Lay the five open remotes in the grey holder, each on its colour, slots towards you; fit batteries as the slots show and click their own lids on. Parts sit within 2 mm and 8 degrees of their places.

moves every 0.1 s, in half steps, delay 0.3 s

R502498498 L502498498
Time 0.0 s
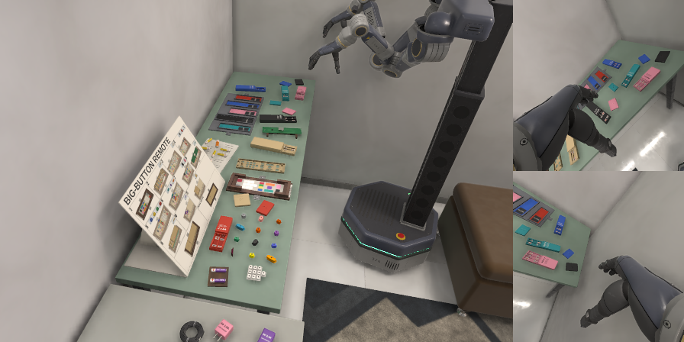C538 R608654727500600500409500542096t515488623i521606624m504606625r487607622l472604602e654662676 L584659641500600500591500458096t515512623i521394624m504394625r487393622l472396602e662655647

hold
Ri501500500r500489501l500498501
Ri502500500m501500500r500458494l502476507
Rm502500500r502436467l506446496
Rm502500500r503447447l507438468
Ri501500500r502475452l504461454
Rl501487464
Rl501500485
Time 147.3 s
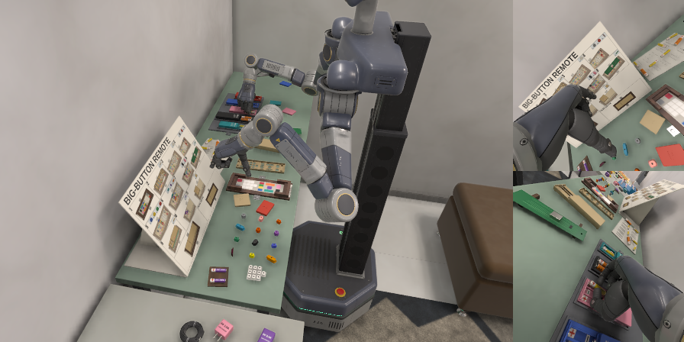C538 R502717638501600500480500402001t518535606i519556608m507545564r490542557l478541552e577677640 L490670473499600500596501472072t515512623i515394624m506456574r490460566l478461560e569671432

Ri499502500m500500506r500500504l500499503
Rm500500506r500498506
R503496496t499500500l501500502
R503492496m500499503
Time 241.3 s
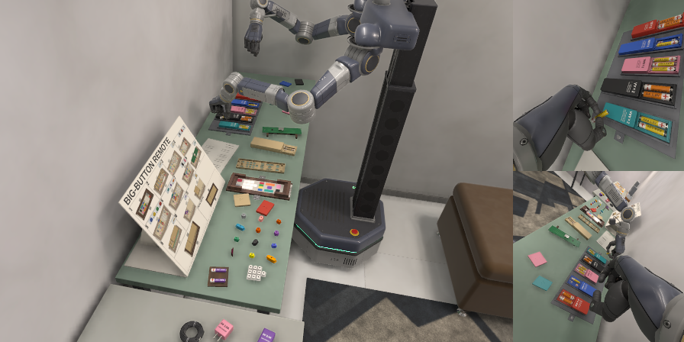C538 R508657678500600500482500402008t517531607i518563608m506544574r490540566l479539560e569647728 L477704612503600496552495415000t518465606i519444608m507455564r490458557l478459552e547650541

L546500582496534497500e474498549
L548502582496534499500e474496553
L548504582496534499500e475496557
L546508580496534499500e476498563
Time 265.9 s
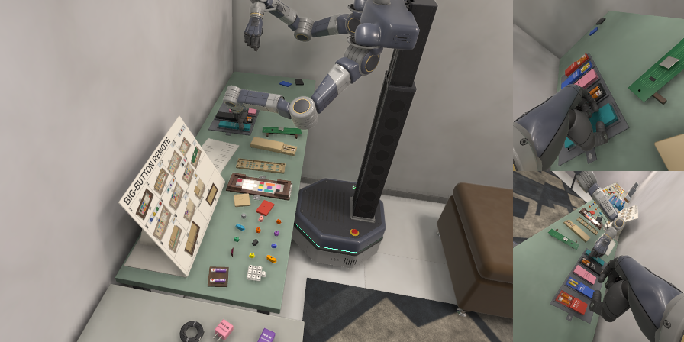C538 R508655678500600500482500402008t517531607i518563608m506544574r490540566l479539560e568646728 L495715607501600503482503402008t517470606i518438607m506457573r490460566l479461559e552658541

L502532498t500500501i500500501m500500501r500500501l501500500
L502540498t500498500i500502500m500500499r500500499l501500499
L504540499m500500497r500500498l501500498
Lt501499502m500500497
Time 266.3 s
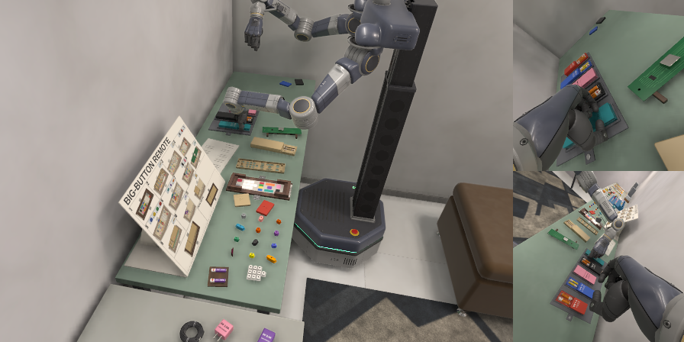C538 R508655678500600500482500402008t517531607i518563608m506544574r490540566l479539560e568646728 L495717607500600504482504402006t517469604i518439606m506457573r490460565l479461559e552658541

Lm500500497r500500497l500500497
Lm500500497r500500497
L505536495
Lm500500497r500499498l500499498
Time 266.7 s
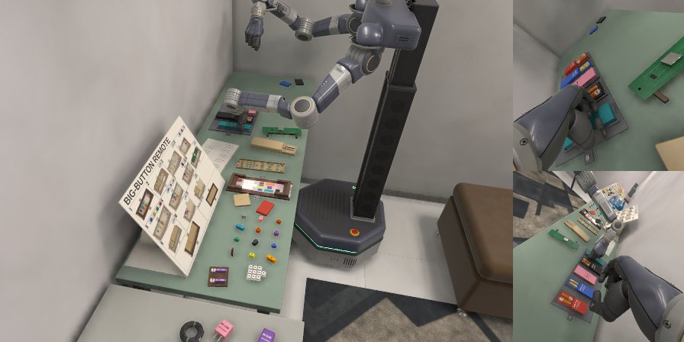C538 R508655678500600499482500402008t517531607i518563608m506544574r490540566l479539560e568646727 L495717608500600504482504402003t517466602i519440603m506457571r490460563l479461557e551659542

Rt500496500i500504500 L503534494t500501503i500502501
Rt499488500i498512499 L505524495i500501502m500500501r500499500l501500500
R498500498502500500500t497486501i498514500 L505514495498502500500t500502503i499499502m500500505r500500503l500500503
Rt498490501 L505506495t500503503i499498502m500500506r500500504
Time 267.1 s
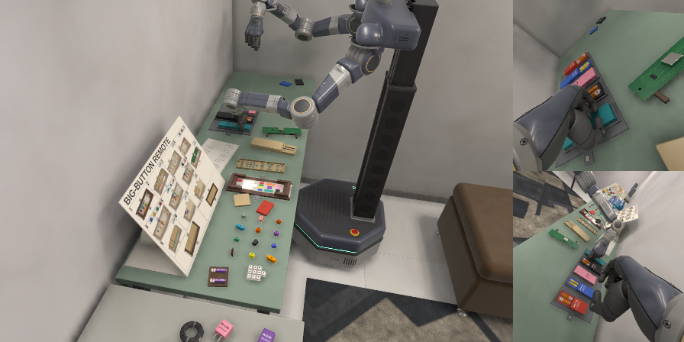C538 R508655678500600499482500402009t517530607i518564608m506544574r490540566l479539560e568646727 L495717608500600504482504402002t517465601i519440603m506457567r490459560l479460554e551659542

R502498498t499495500 L503498494t500503503i499498502m500500502l500500503
L503492494t500504504i499497503m500500502
Rt501499499 L505486497t500505504i499497503m500500502r499500502l500500502
L504472501t500504503
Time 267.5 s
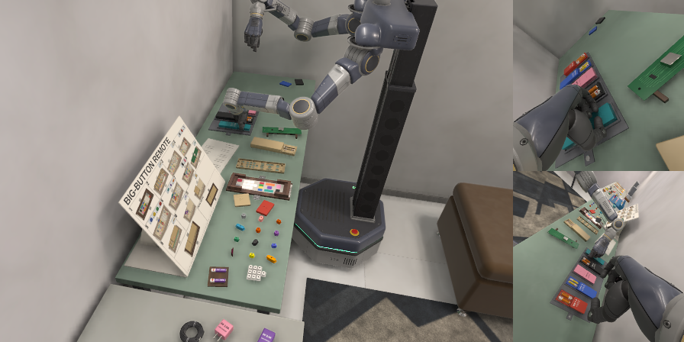C538 R507656678500600500482500402029t515517607i516577608m506544574r490540566l479539560e568646728 L495717607501600503481503402003t517466603i518439605m506457572r491459564l479460557e552659541

L502456502t500502501r500500502l500500501e491476493
L503436507
L506422515498498500500t500499499i500501500
L508412530498496500500
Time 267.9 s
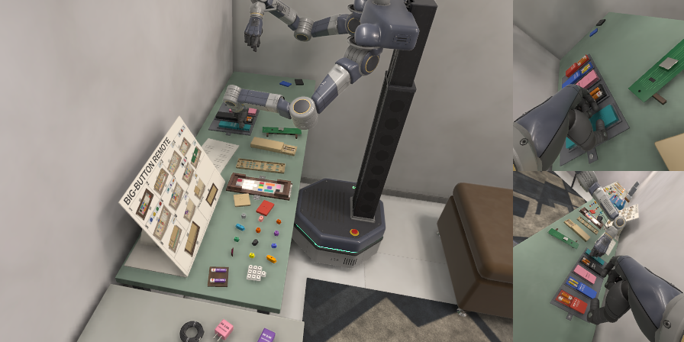C538 R508655678500600500482500402029t516516607i516577608m506544574r490540566l479539560e568646728 L495711607501600503481503402009t517470607i518436608m506457574r490459565l478460559e551656540

L510408542498496502500e475456504
L510408550498496502500e470450510
L510412554498494500500e469454517
L510422550498496500500e470458522
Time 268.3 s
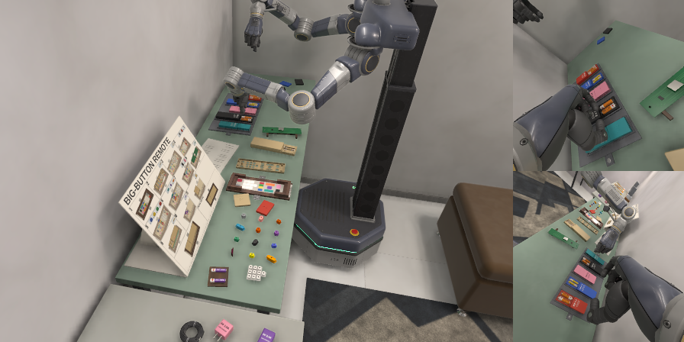C538 R508655678500600500482500402029t516516607i516577608m506544574r490540566l479539560e568646728 L496692613500600502484502401008t517470606i518437608m506457574r490459566l478460559e548648538

L510432542498496500500
L508448530
L505464519
L503482509
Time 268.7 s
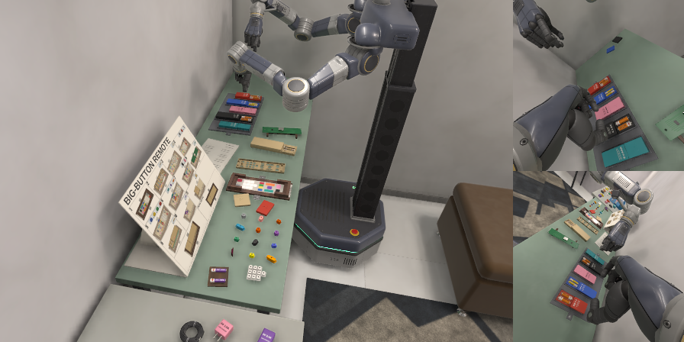C538 R508655678500600500482500402029t516516607i516577608m506544574r490540566l479539560e568646728 L498675624500600500487500401008t517470606i518437608m506457574r490459566l478460559e542638542

L502494502
hold
hold
B501502500
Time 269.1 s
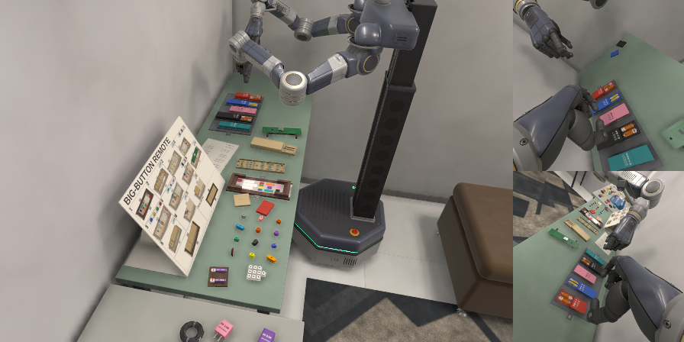C538 R508655678500600500482500402029t516516607i516577608m506544574r490540566l479539560e568646728 L499670626500600500488500401008t517470606i518437608m506457574r490459566l478460559e540636544

B503509500
L502500498 B505519500
B508530500
B511539501
B514547501
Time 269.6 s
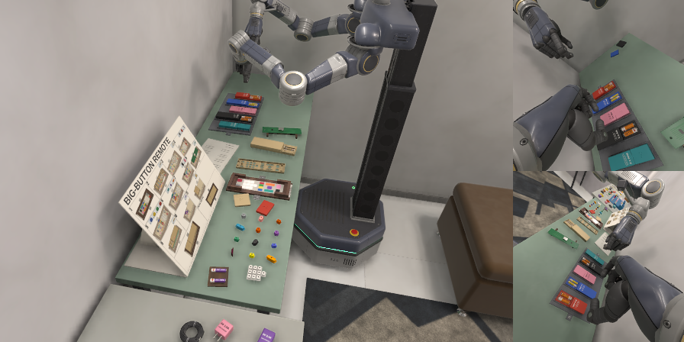C538 R506655676500600500482500402029t516516607i516577608m506544574r490540566l479539560e566646724 L497670624500600499487499401008t517470606i518437608m506457574r490459566l478460559e538636540

B515553501
B517557501
B518560501
B518562501
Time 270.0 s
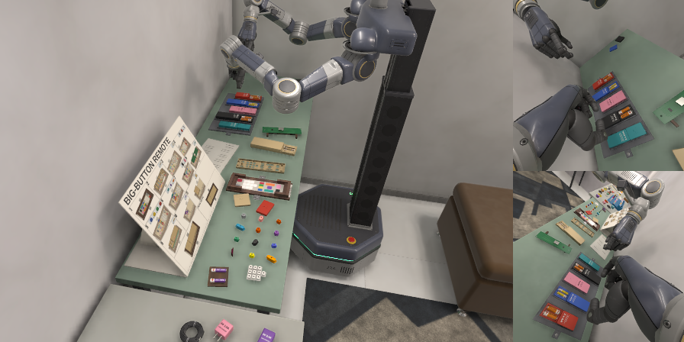C538 R498655658500600500483500402029t516516607i516577608m506544574r490540566l479539560e556646705 L489670606500600500488500401008t517470606i518437608m506457574r490459566l478460559e529636521

B518563501
B519564497
R519494481502500502500 B516565492
B512559497
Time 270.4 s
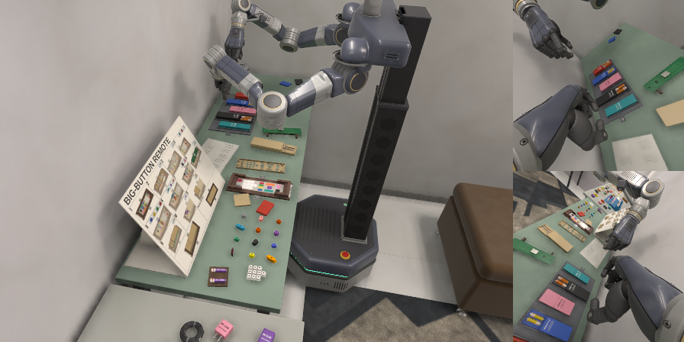C538 R483655634501600500484500401029t516516607i516578608m506544574r490540566l479539560e542646680 L475670581500600499489500401008t517470606i518437608m506457574r490459566l478460559e519636494

B510550501
B510540503
Ll500501500 B511529504
B511517505
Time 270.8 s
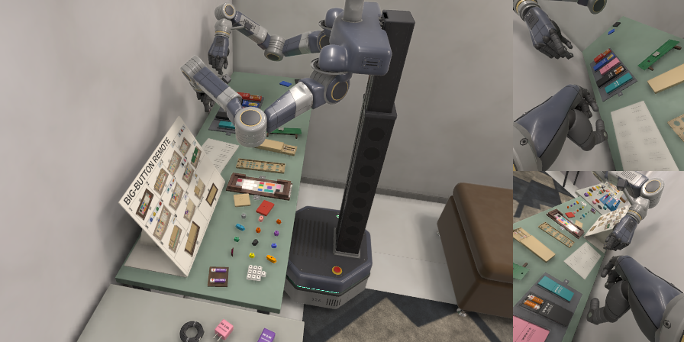C538 R473655607500600501483501402029t516516607i516578608m506544574r490540566l479539560e534647656 L464669555500600500488500401008t517470606i518437608m506457574r490459566l478460559e509637467

B509507505
hold
hold
R505498493
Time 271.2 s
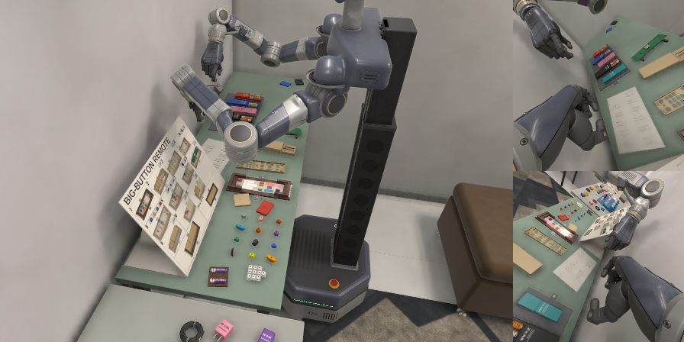C538 R467656597500600500483500401029t516516607i516578608m506544574r490540566l479539560e529647647 L458670545500600500488500401008t517469606i518437608m506457574r490459566l478461559e504636458

hold
R500500488
hold
hold
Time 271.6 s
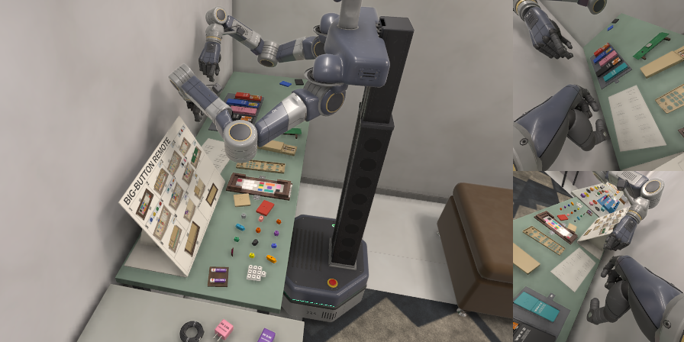C538 R467655598500600500484500401029t516516607i516578608m506544574r490540566l479539560e527647647 L458669546500600499489499401008t517469606i518437608m506457574r490459566l478461559e504637458

hold
hold
hold
R516508515500504500500
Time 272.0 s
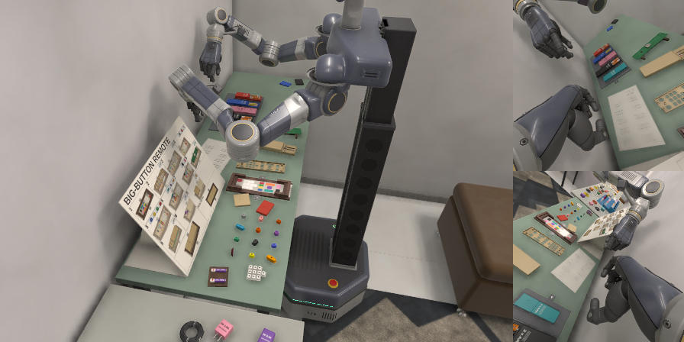C538 R467655596500600500483500401029t516516607i516578608m506544574r490540566l479539560e527646646 L458670544500600500488500401008t517469606i518437608m506457574r490459566l478461559e504637458

R526516530500510500500
R535524546500516502500
R543530559500520502500
R548534570500522500500
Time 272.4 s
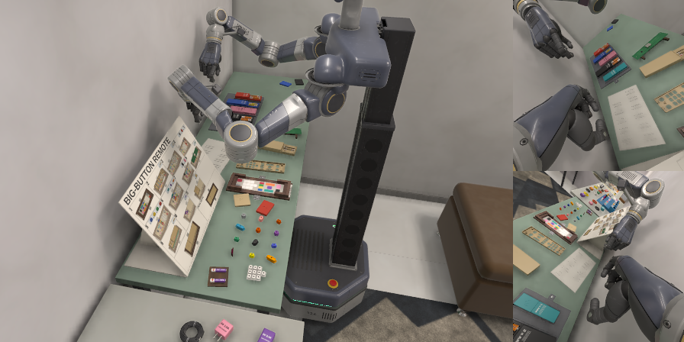C538 R469657600500600500480500402029t516516607i516578608m506544574r490540566l479539560e530649649 L458670545500600500488500401008t517469606i518437608m506457574r490459566l478461559e504637458

R551536577500524500500e572538531
R552538579502526500500
R553538577502526500500
R553538577502524500500e578528518
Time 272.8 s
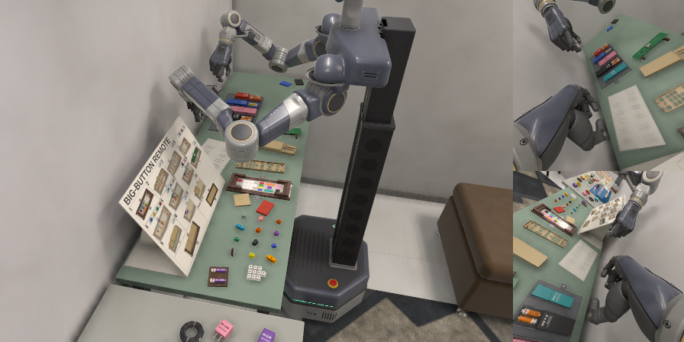C538 R478663614499600500466499406029t516516607i516578608m506544574r490540566l479539560e546660656 L458669545500600500488500401008t517469606i518437608m506457574r490459566l478461559e504637458

R555538577500524500500e584518521
R555536577500524500500e577520510
R557536578502524502500e565524496
R559536576502524500500e558522491
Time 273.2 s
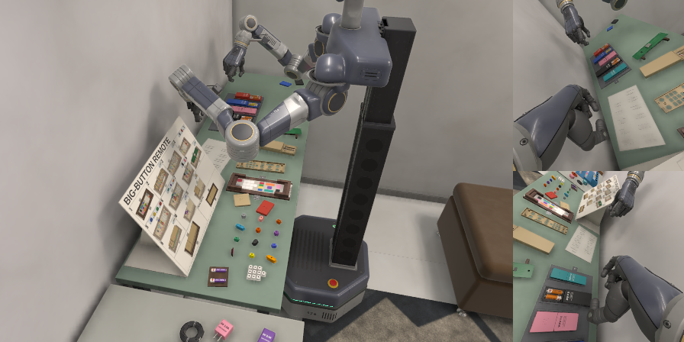C538 R489672632498600500448499415029t516516607i516578608m506544574r490540566l479539560e566668659 L458669545500600500488500401008t517469606i518437608m506457574r490459566l478461559e504637458

R559536574502524500500e551518488
R557534576502524500500e545514487
R559534576500522500500e538510490
R561532576500522500500e533504493
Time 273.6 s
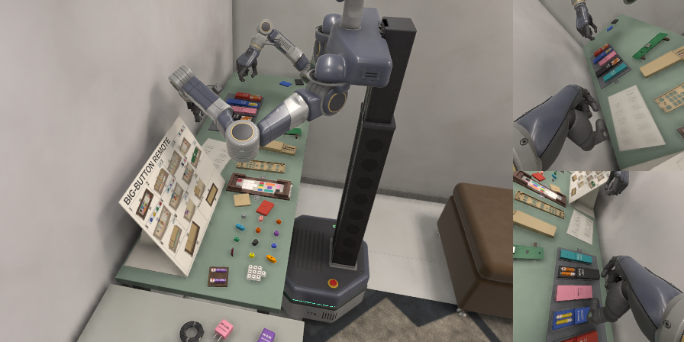C538 R502680650497600501433499426029t516516607i516578608m506544574r490540566l479539560e582675655 L458669545500600500488500401008t517469606i518437608m506457574r490459566l478461559e504637458

R563530577502522500500
R563528575502522500500
R564528573502520500500
R565528575502520500500
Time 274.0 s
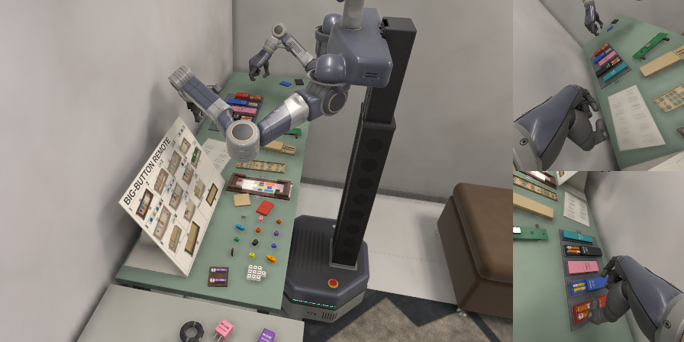C538 R517688670496600502419498441029t516516607i516578608m506544574r490540566l479539560e593679650 L458669545500600500488500401008t517469606i518437608m506457574r490459566l478461559e504637458

R565526575500520500500
R565526575500520500500
R565524575502520500500
R568522573502520500500
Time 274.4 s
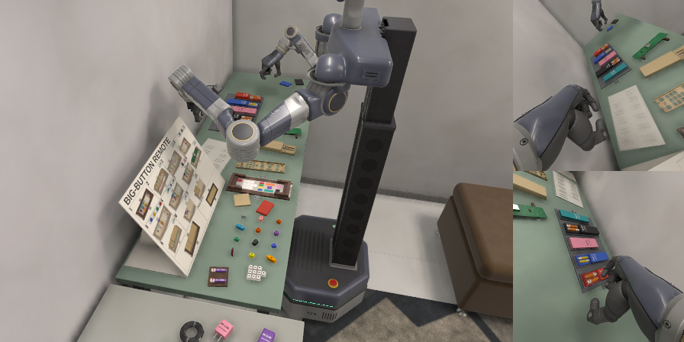C538 R531695688496600503411498455029t516516607i516578608m506544574r490540566l479539560e600680647 L458669545500600500488500401008t517469606i518437608m506457574r490459566l478461559e504637458

R568522573502520500500
R566524573502518500500
R566524573502518500500
R566526573502520500500
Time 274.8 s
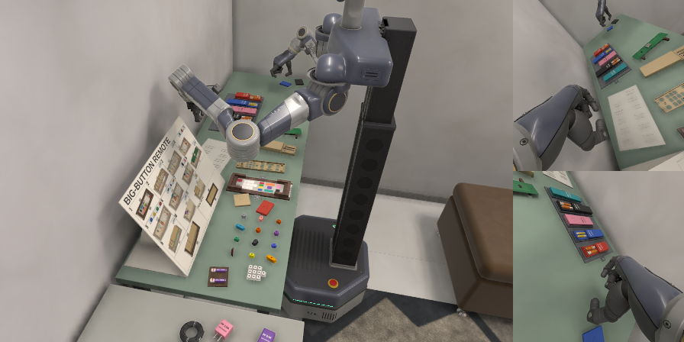C538 R544699703497600504406498467029t516516607i516578608m506544574r490540566l479539560e604678648 L458669545500600500488500401008t517469606i518437608m506457574r490459566l478461559e504637458

R566530569502520500500
R560532560504518501500
R549532548502516500500
R532530529502510500500
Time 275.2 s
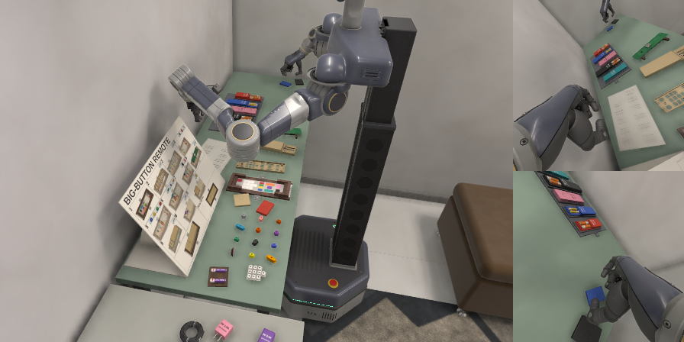C538 R558705720497600505402498482029t516516607i516578608m506544574r490540566l479539560e606673652 L458669545500600500488500401008t517469606i518437608m506457574r490459566l478461559e504637458

R517526511502504500500
R506516501
hold
hold
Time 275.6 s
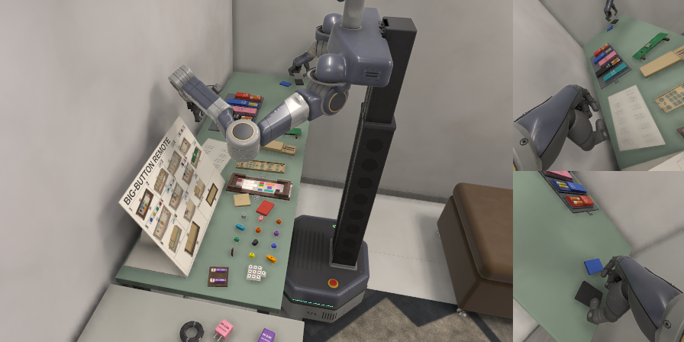C538 R567713730497600506400497491029t516516607i516578608m506544574r490540566l479539560e607670655 L458669545500600500488500401008t517469606i518437608m506457574r490459566l478461559e504637458

hold
R504512490
R506524489502502500500e485488518
R505526491
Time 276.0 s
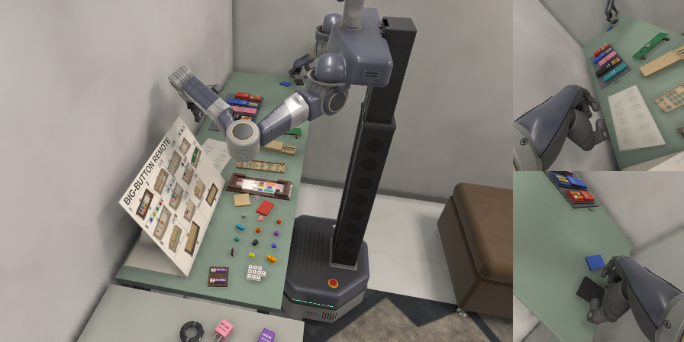C538 R568714731497600506400498491029t516516607i516578608m506544574r490540566l479539560e607670655 L458670545500600500488500401008t517469606i518437608m506457574r490459566l478461559e504637458

R503520492t500504500i500497500
R501512492t501505500i501496500
R501506492i501495500
Rt501504500i501495500
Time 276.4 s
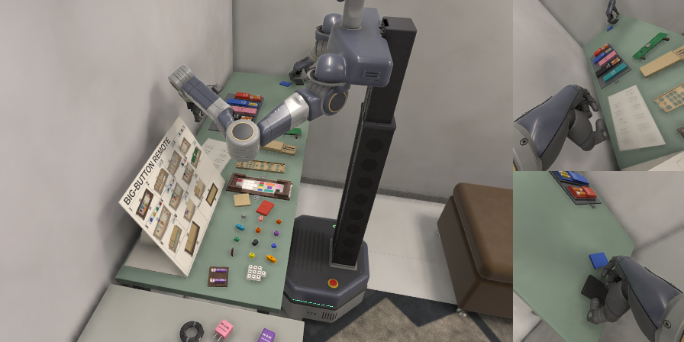C538 R568719730497600507400498492029t516516607i516577608m506544574r490540566l479539560e607671653 L458669545500600500488500401008t517469606i518437608m506457574r490459566l478461559e504637458

Rt500498499i500499499
Rt499501499i500497498m500500498r500501499l500500499
Rm500500497r500500497l501500497
Ri500497499
Rt500502500m500500497r500500497
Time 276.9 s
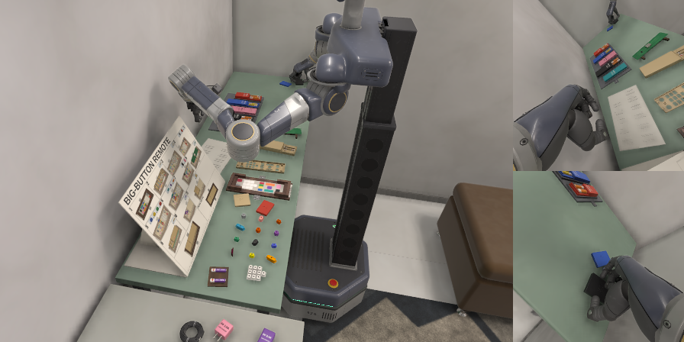C538 R568720730497600507400498492024t517519607i517573608m506544574r490540566l479539560e607672653 L458669545500600500488500401008t517469606i518437608m506457574r490459566l478461559e504637458

Rm500500497r500500497l500500498
R501498494m500500497l500501498
R501494494m500500497r500501498
R503482494
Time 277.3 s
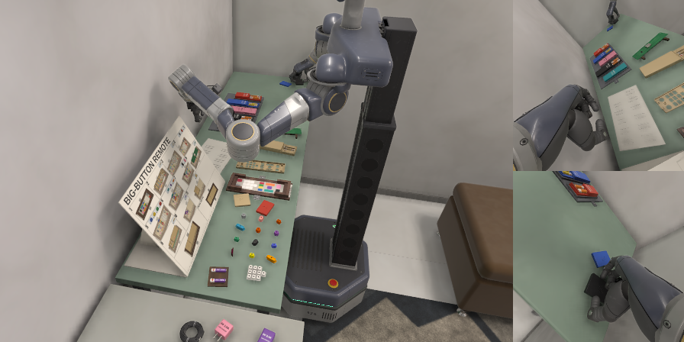C538 R568720730497600507400498492024t516520607i517573607m506544571r490540563l479539557e607672653 L458669545500600500488500401008t517469606i518437608m506457574r490459566l478461559e504637458

R501468492m500500498r500501499l500501499
R492456485500498500500
R480452475500492500500
R454468456500482500500
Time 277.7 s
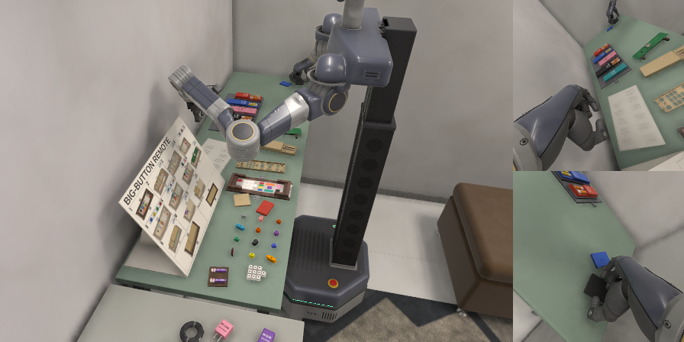C538 R568717730497600507400498492024t516520607i517573607m506544567r490541560l479540555e607671653 L458670545500600500488500401008t517469606i518437608m506457574r490459566l478461559e504637458

R433490437500472500500
R427500426500466500500e466502511
R429500424500466500500e468502511
R433500421500468502500e464504511
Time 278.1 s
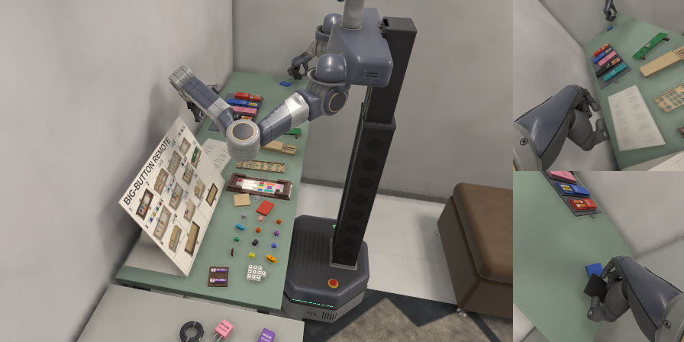C538 R561709724497600507402498483024t516520607i517573607m506544566r490541560l478541554e606674652 L458669545500600500488500401008t517469606i518437608m506457574r490459566l478461559e504637458

R438502416498468502500e465506507
R444500414500470502500
R447500411500472500500
R449500409500472500500
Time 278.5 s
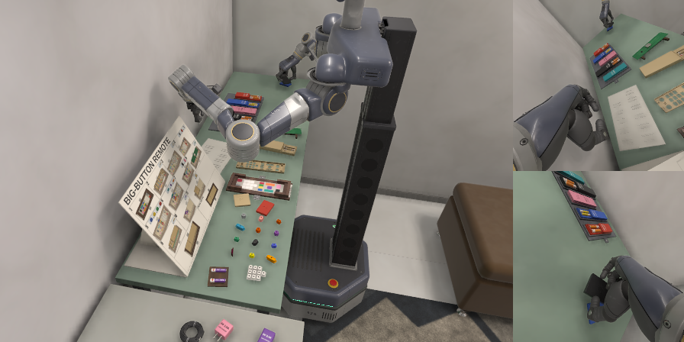C538 R544709708495600507409499458024t516520607i517573607m506544566r490541560l478541554e602678648 L458669545500600500488500401008t517469606i518437608m506457574r490459566l478461559e504637458

R452500407500472500500
R454500406498472502500
R456502406498474502500e472500508
R458502406500474500500
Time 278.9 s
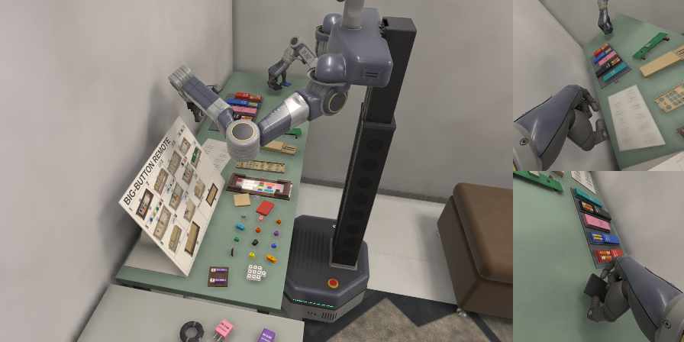C538 R532709689494600506420499439024t516520607i517573607m506544566r490541560l478541554e598683643 L458670545500600500488500401008t517469606i518437608m506457574r490459566l478461559e504637458

R458500406500472500500
R458500404500470500500
R458500404500470500500
R458502404500470502500
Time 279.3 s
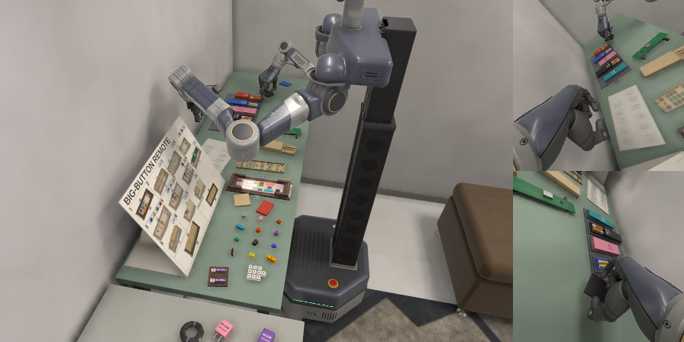C538 R521709669493600505435499424024t516520607i517573607m506544566r490541560l478541554e594686639 L458669545500600500488500401008t517469606i518437608m506457574r490459566l478461559e504637458

R460502405500470502500e461488528
R462500405498468500500
R464500407500466500500
R469502414500470502500
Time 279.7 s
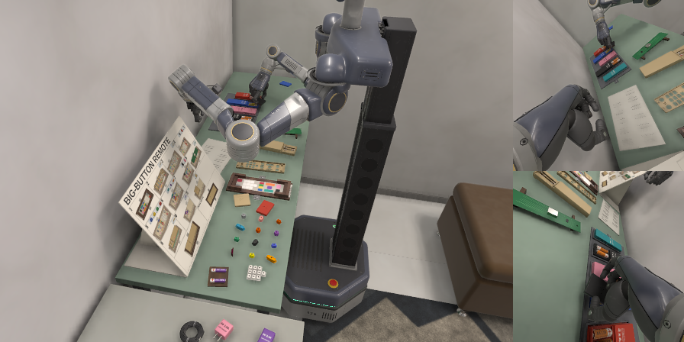C538 R509709645492600504457500410024t516520607i517573607m506544566r490541560l478541554e588688638 L458670545500600500488500401008t517469606i518437608m506457574r490459566l478461559e504637458

R475502425500474502500
R482508447500482500500t501503499i500497500r500501499
R489514468500492500500
R499512484
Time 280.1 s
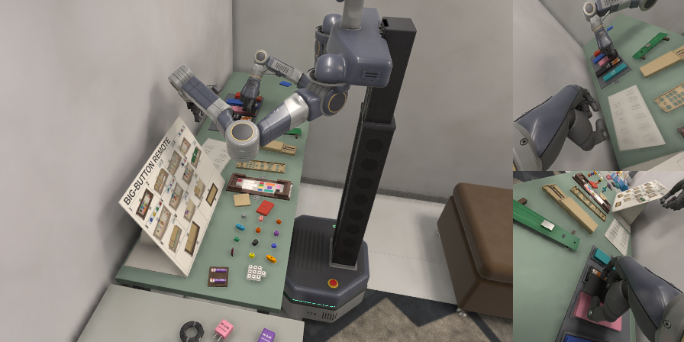C538 R502709629491600502476499403024t516520607i517573607m506544566r490541560l478541554e580686641 L458670545500600500488500401008t517469606i518437608m506457574r490459566l478461559e504637458

R503506492498498502500
Rt500504499i501496499
R504500499500500500500
hold
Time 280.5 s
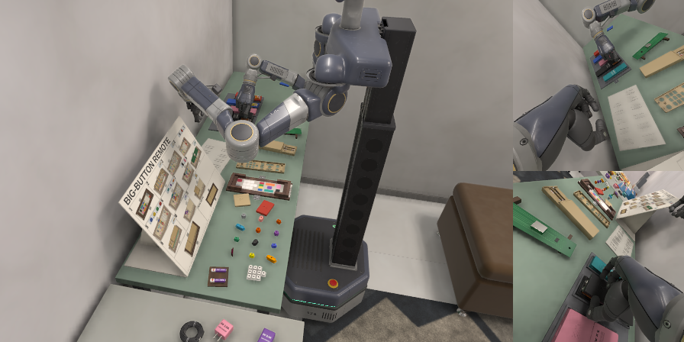C538 R499711623491600501482499402024t517520607i516573608m506544566r490542559l478541554e578686640 L458670545500600500488500401008t517469606i518437608m506457574r490459566l478461559e504637458

R505502497500500498500
R509508497497496491500
R510514498494494487500
R508514499495496491500
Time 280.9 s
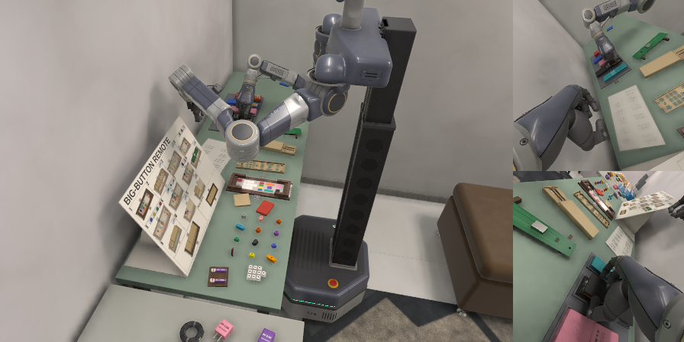C538 R499711623491600501482499402024t517520607i517573608m506544566r490542559l478541554e578686640 L458669545500600500488500401008t517469606i518437608m506457574r490459566l478461559e504637458

R506510499
R504508499
R503506496
R503506496
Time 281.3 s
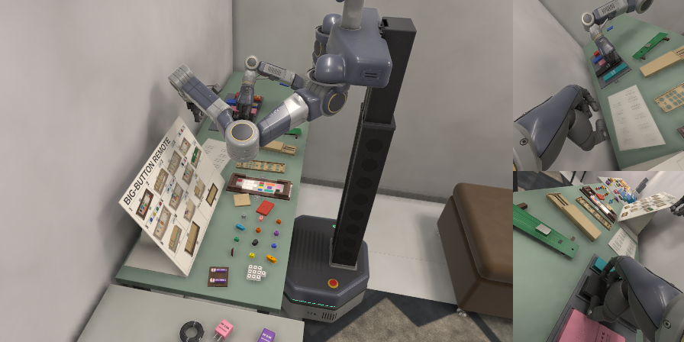C538 R500714624497600497485497401024t517520607i517573608m506544566r490542559l478541554e576686642 L458670545500600500488500401008t517469606i518437608m506457574r490459566l478461559e504637458

R505508497t500503499i500497499
R505508497t500501500i500499500
Rt500499500i500501500
Rt499498500i500502500
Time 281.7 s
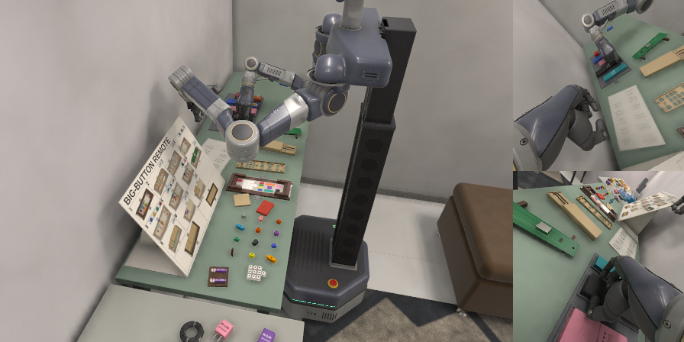C538 R500715624497600497485497401024t517520607i517573608m506544566r490542559l478541554e576686641 L458669545500600500488500401008t517469606i518437608m506457574r490459566l478461559e504637458

Rt499496500i500504500
Ri499504500m500500502r500500501l500500501
Rm500500504r500498503l500499503
Rm500500506r500498504l500499504
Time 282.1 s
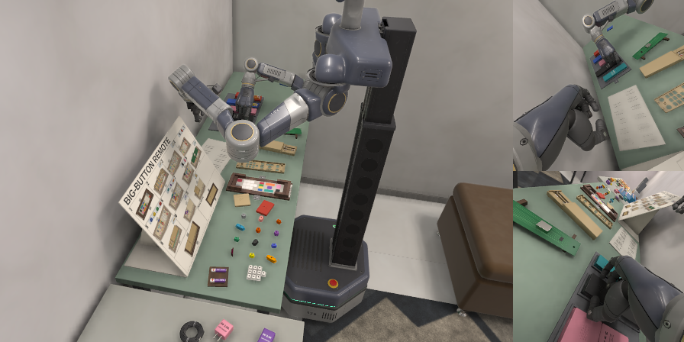C538 R500715624497600497485497401027t516518607i517575608m506544566r490542559l478541554e576686641 L458670545500600500488500401008t517469606i518437608m506457574r490459566l478461559e504637458

Rm500500505
Rm500500504r500500502l501499503
Rr500500502l500500501
R505498497500500498500r500500502l500500501
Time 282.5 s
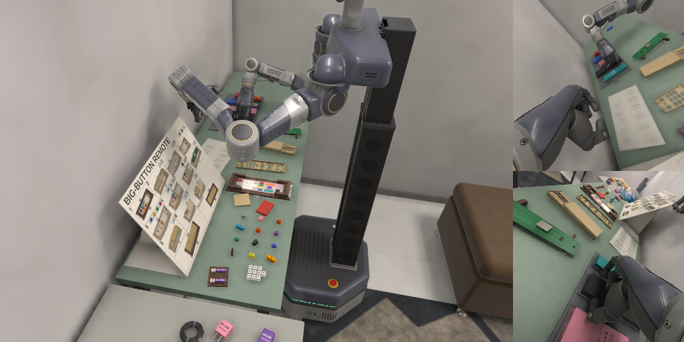C538 R500715624497600497485497401030t516516607i516578608m506544571r490540562l478540557e576686641 L458670545500600500488500401008t517469606i518437608m506457574r490459566l478461559e504637458

R503494496r500500502l500500501
R501492496500502498500i500500499
R499492496t500504500i500497500
R496494497500502498500t501512500i501489500
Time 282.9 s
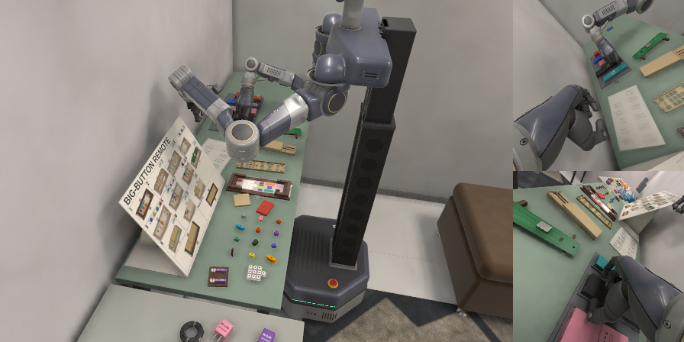C538 R500715624498600497485497401030t516516607i516578608m506544574r490540565l478539559e576685642 L458670545500600500488500401008t517469606i518437608m506457574r490459566l478461559e504637458

R498498498i501488500
R503500496500502498500t500502499i500499499
Rt500500499i500500499m500500498r500501498l501500498
R505502497t500499500i500497500m500500501r499500500l501500500
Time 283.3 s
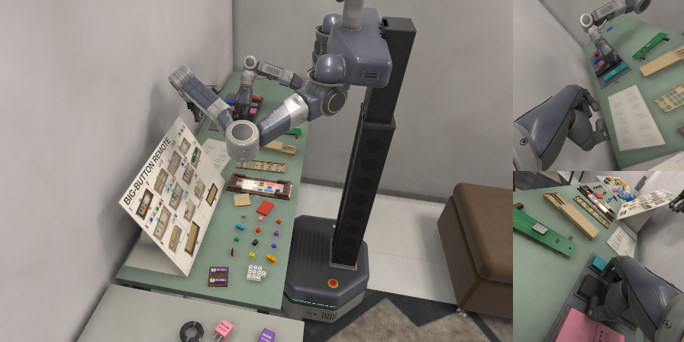C538 R498713624499600497483497402017t517525607i517569608m506544574r490540566l478539560e574685643 L458670545500600500488500401008t517469606i518437608m506457574r490459566l478461559e504637458

R505504497t500498500i500497500m500500501
R505506497t500500499i501495499m500500499r500500499l500500499
R505506497t500502500i500499500m499500500r500500501l500500501
R505506497t500504499i500498499m500500499r500500499l500500499
